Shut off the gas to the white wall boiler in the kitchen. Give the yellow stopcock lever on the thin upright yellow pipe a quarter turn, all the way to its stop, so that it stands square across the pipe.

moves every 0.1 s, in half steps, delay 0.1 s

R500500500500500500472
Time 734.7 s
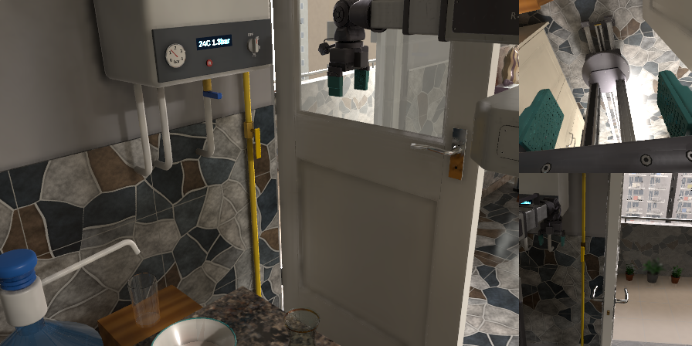C520 R559555556500600500574501567094e572506535

R496500509503500503500
R491500525510500508500
R485498544517500516500
R479494559522500521500
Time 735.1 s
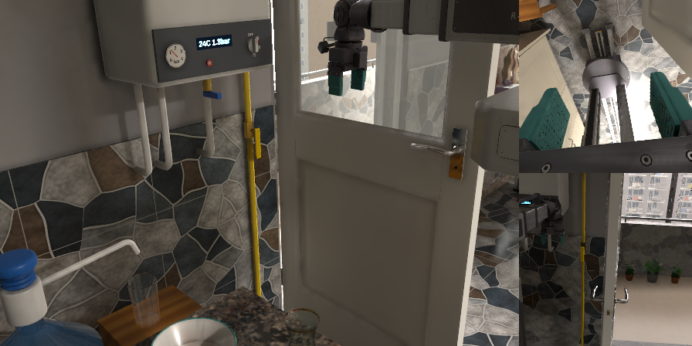C520 R558555559497600503574500567081e572506536

R475490568526500524500
R474486572528500524500
R475482570530500525500
R477478569529500527500
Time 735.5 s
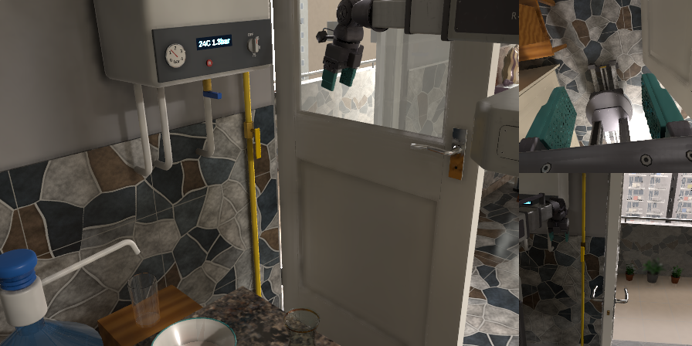C520 R553553573480596521574500567066e574506540

R478474567529500527500
R478470567529500527500
R480466565530500525500
R482462564530500525500
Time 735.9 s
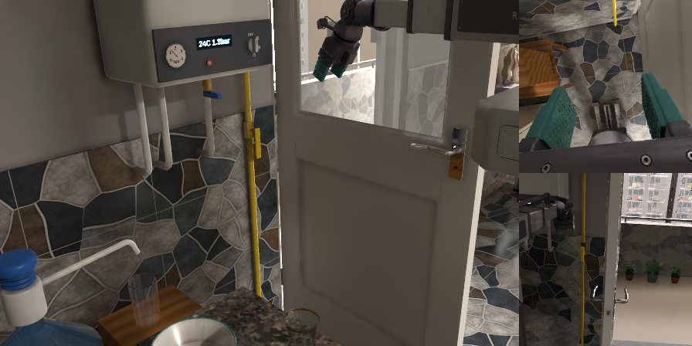C520 R548548587464585539574500567066e577506545

R485458562529500527500
R485456560527500526500
R488456555526502524500
R490460545524502521500
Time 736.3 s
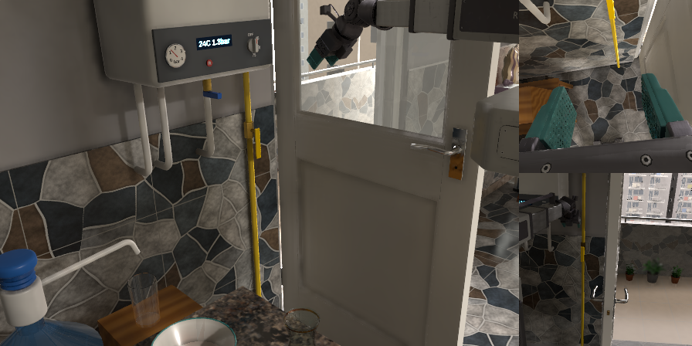C520 R545540600451568554574500567066e579506550

R493466533519500516500
R497474526514500511500
R499484516509500508500
R499492506
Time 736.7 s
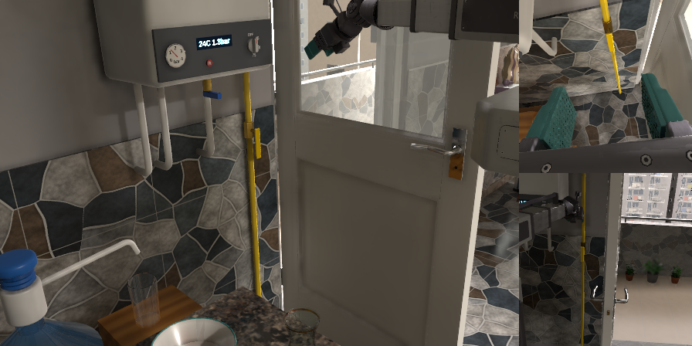C520 R544534606445557561575500567066e581506553

hold
hold
hold
B504500500
B514500500
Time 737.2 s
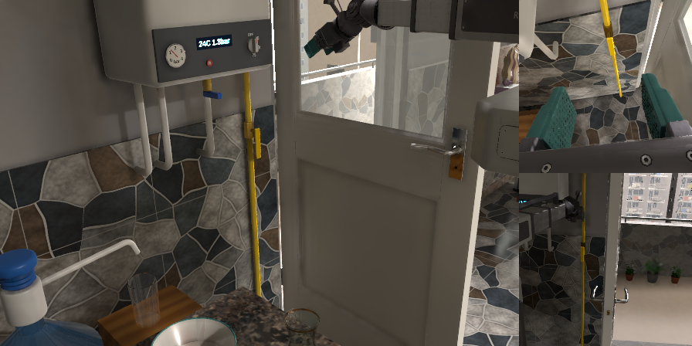C520 R544533607444555562575500567066e581506553

B521500500
B520500500
hold
hold
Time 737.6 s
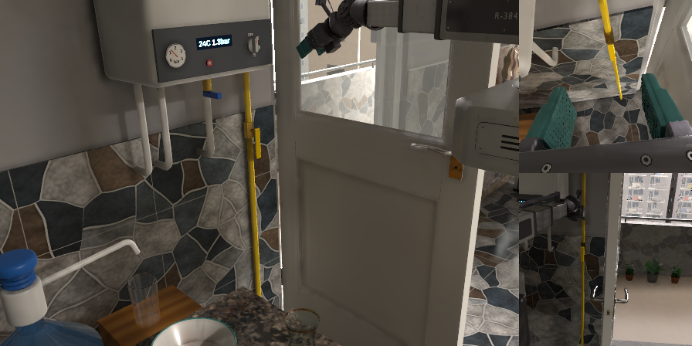C520 R538534613444555562575500567066e576506558

hold
hold
hold
hold
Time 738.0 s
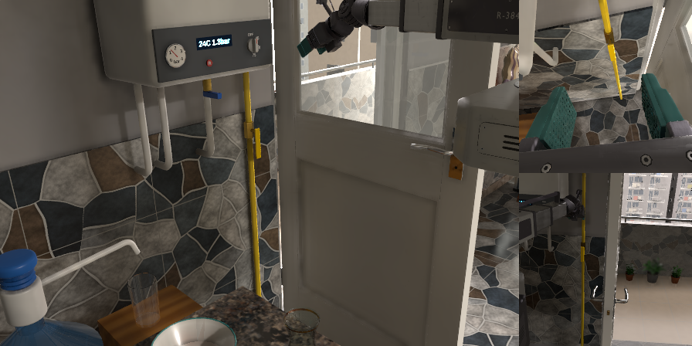C520 R540533612444555562575500567066e576506558

hold
hold
hold
R500502500
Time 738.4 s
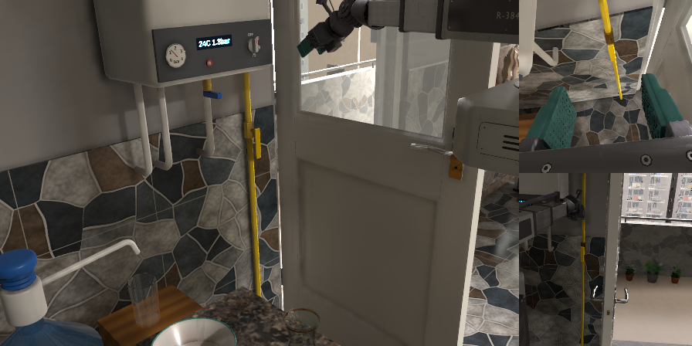C520 R539533612444555562575500567066e576506558

R500504500
R500512500e500512500
R500520500e500520500
R500528500e500528500
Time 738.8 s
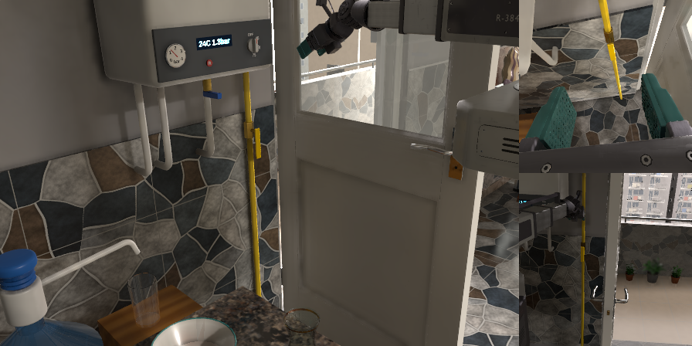C520 R539535612444555562575500567066e576507559

R500534500e500534500
R500540500e500540500
R500546500e500542500
R500552500e498546502
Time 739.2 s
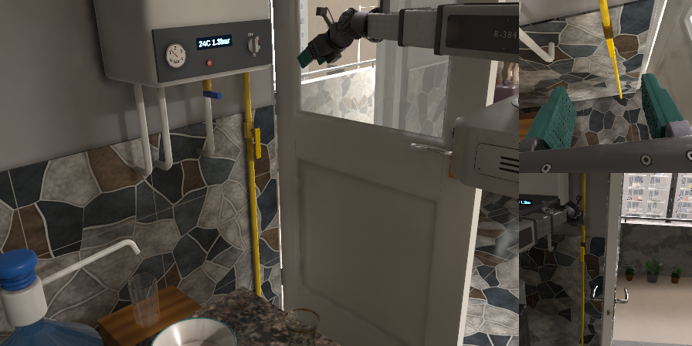C520 R539542612444555562575500567066e576514558

R500560500e497548503
R500558500e498548502
R500554500e500546502
R500554500e500546500
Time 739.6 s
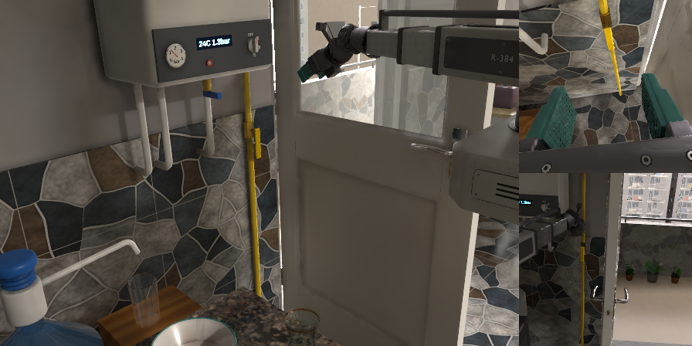C520 R539553612445556562575500567066e576524559

R500556500e500546502
R500554500e500546502
R500554500e500546500
R500552500e500546500
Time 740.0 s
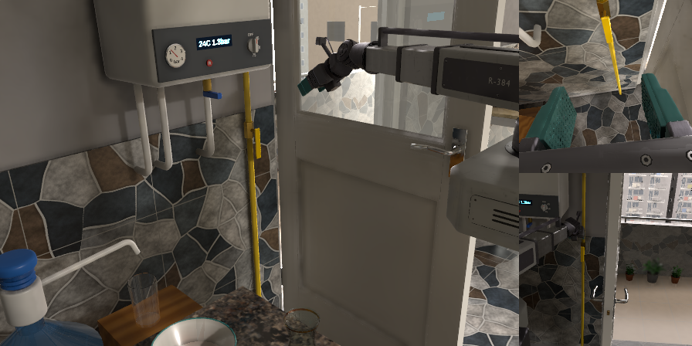C520 R539563612445557561575500567066e576534559

R500552500e500546500
R500554500e500546500
R500556500e500546502
R500556500e500546502
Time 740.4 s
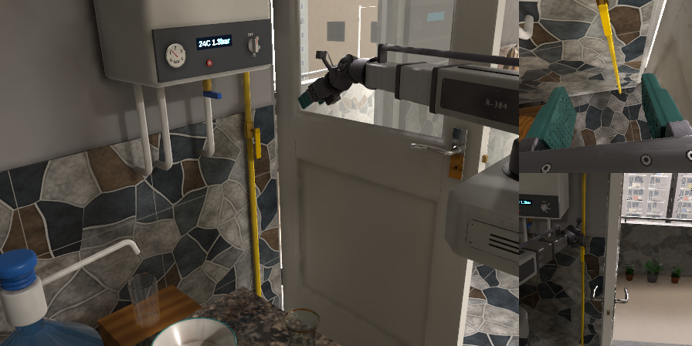C520 R539573612445557562575500567066e576544559

R500554500e500546500
R500552500e500546500
R500552500e500546500
R500554500e500548500
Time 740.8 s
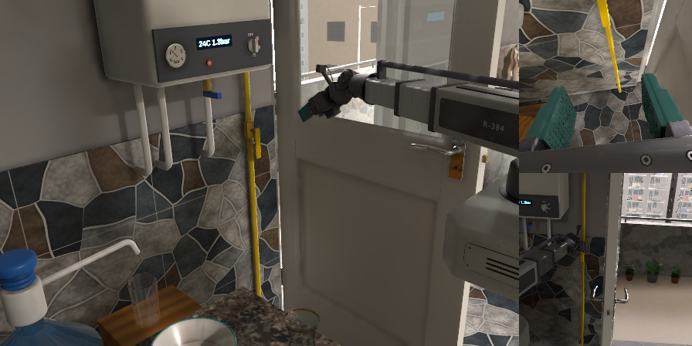C520 R539583612445556562575500567066e576554559

R500554500e500546500
R500554500e500546500
R500554500e500548500
R500554500e500548500
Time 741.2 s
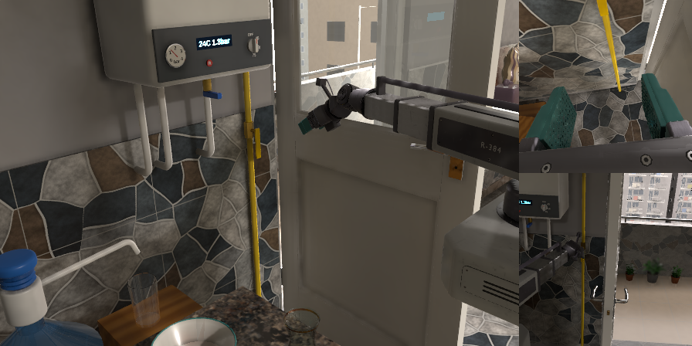C520 R539591612445556562575500567066e576564559

R500554500e500546500
R500556500e500546500
R500552500e500546500
R500552500e500546500
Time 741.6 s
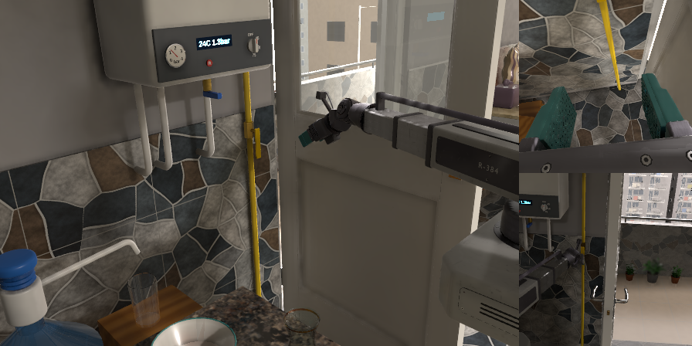C520 R539603612445557561575500567066e576574559

R500556500e500546500
R500554500e500546500
R500554500e500546500
R500554500e500546500
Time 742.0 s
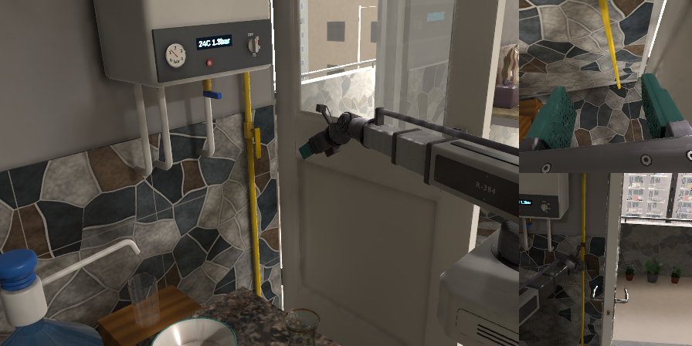C520 R539613612445557561575500567066e576584559

R500554500e500546500
R500552500e500546500
R500548500e502548498
R500540500e503546497
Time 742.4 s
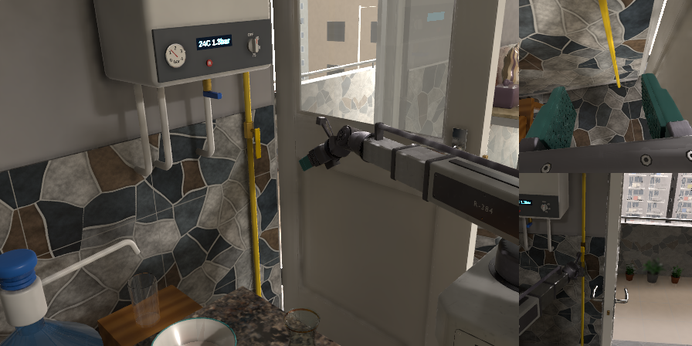C520 R539623612445556562575500567066e576594559

R500532500e502536498
R500522500e500524498
R500512500e500512500
R500506500e500506500
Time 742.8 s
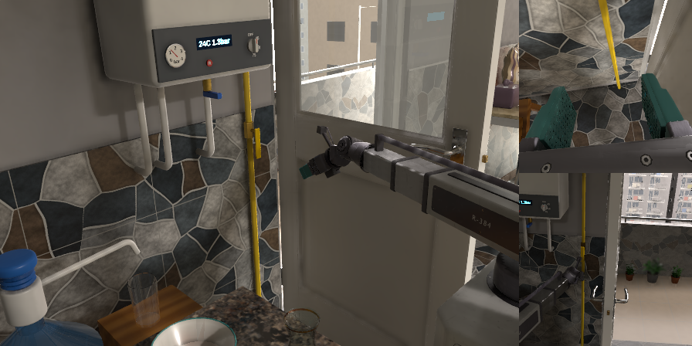C520 R539628612444555562575500567066e576601558

hold
hold
hold
R484496519502500502500
R465494540503500503500
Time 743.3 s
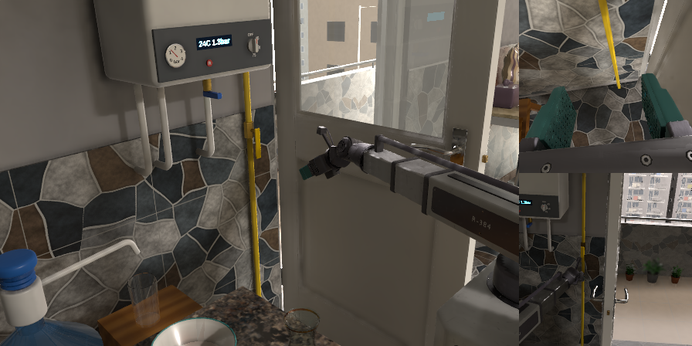C520 R539629612444555562575500567066e576602558

R446492562505500503500
R433490576505502503500
R427490583505502505500
R425492584505502505500
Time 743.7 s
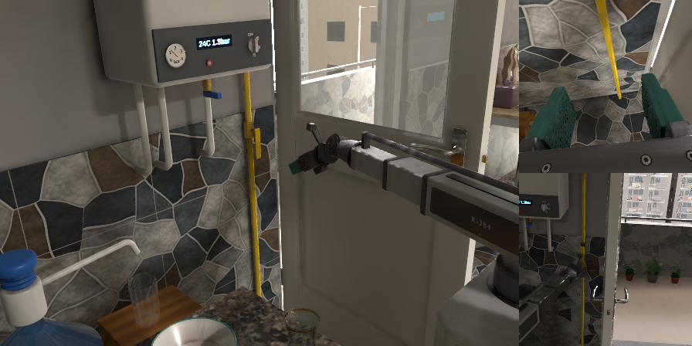C520 R530627623444552564575500566066e567602569

R425492584
R425492584503500503490
R427492585
R427496583503500503479
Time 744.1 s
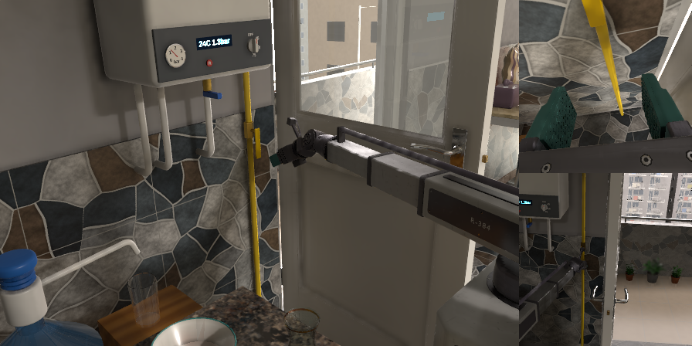C520 R514626641443549566575500566066e553602586

R433498574
R444498564500500500476
R454498552500500500500
R465498540500500500486
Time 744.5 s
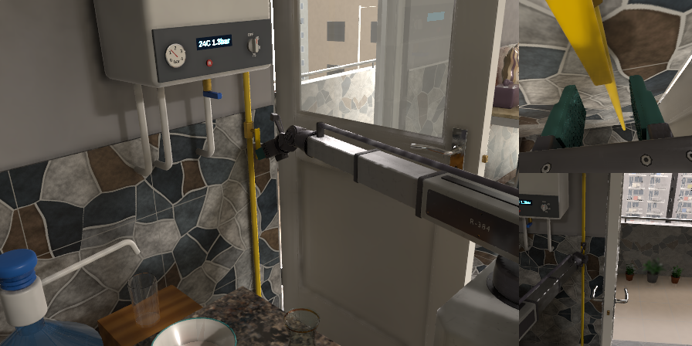C520 R502626655442548566575500566046e540602602

R476500526
R486498516
R494498507
hold
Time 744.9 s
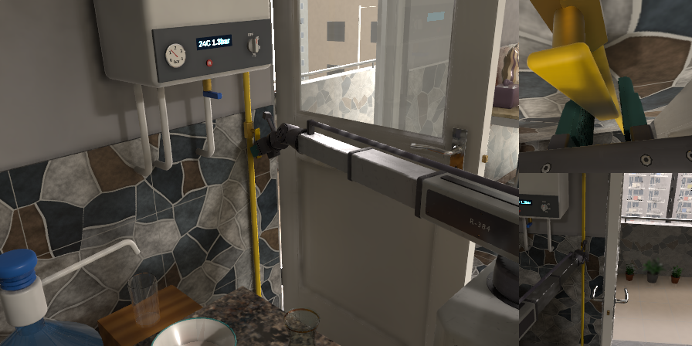C520 R496626662442548566575500566027e535602608

R500498500500500500491
hold
hold
hold
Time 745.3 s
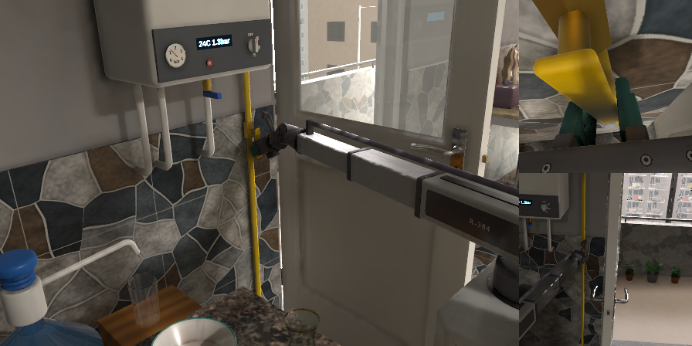C520 R495625663442548566575500566022e535602608

R503500503500500502496
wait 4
R503500503
hold
hold
R509500506505500495500
R512498511511500488500
R519498516519500479500
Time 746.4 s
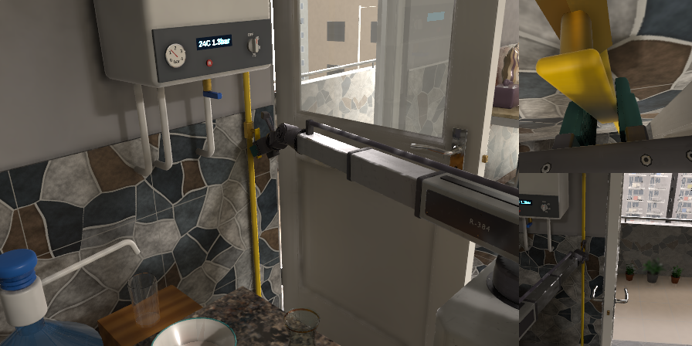C520 R495625663443548567575495566022e535602608

R523496519524498474500
R524494521525498470500
R524492520527496471500
R524490520527496471500
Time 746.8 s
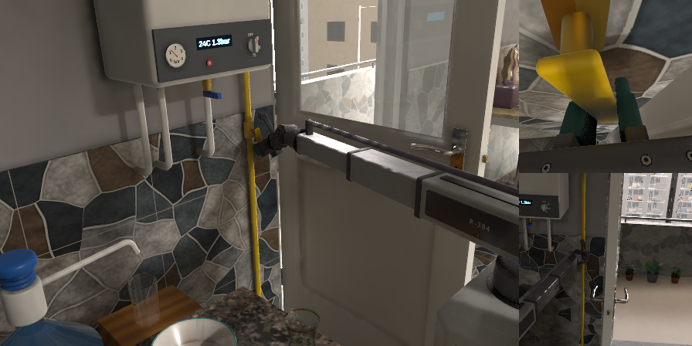C520 R499625666451546574571471564022e534602608

R524488520526496473500
R523486519526496473500
R523484519526496473500
R523482517527496471500
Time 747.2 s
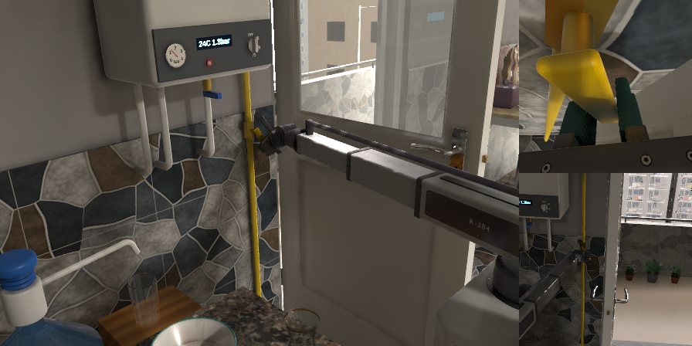C520 R502623669457542580561448560022e534602608

R521480517526496473500
R519478514526496473500
R519476514526496473505
R518476512526496473500
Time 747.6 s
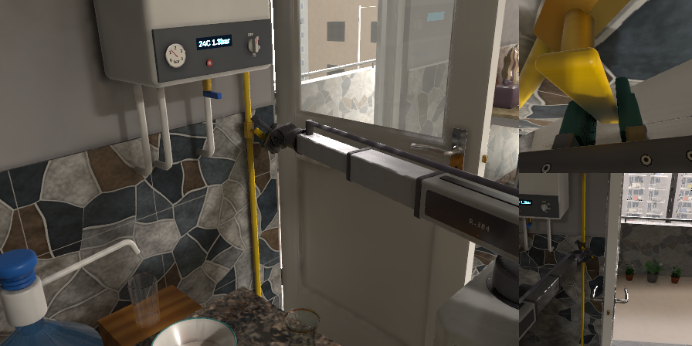C520 R505619672463535586547426549022e535602608

R516476512526494473500
R514474509524494472500
R515474507526494473500
R513474507526496473500
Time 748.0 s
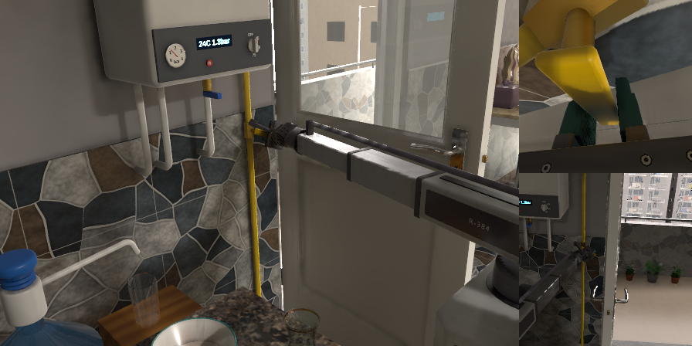C520 R507614674468524592524409533023e535602607

R511474504524496474500
R510474502521496476500
R508478502519494477500
R508480500516494481500
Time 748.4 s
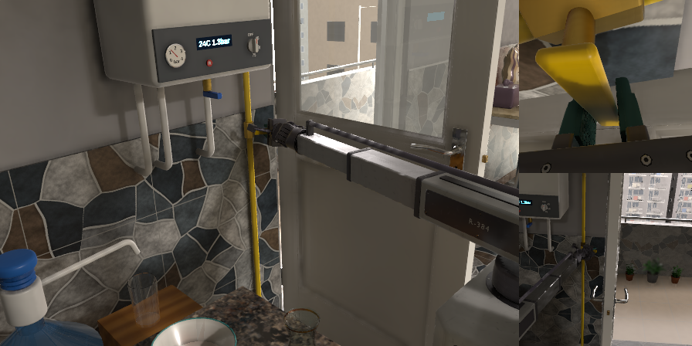C520 R508609675469514594505401516023e535602607

R506484499513496486500
R506488499510498490500
R507492497506498493500
R506492499505498495500
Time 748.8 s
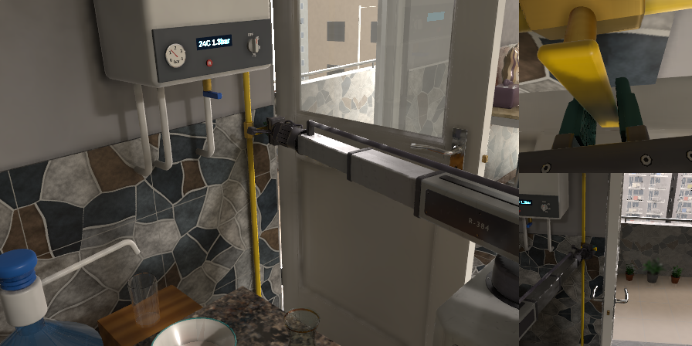C520 R508607675468509594495400507022e536602607

hold
hold
R509490498505500497540
R509490496505500497540
